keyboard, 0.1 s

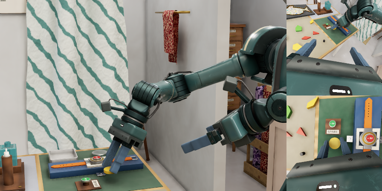R -88 389 1062, -45 86 -26, -50 0 87, 36. L 125 272 912, -71 48 52, 56 -8 83, 110. Base. Camera 433, 0 19 98, 100 1 0

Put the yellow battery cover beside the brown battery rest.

R> f7 x10
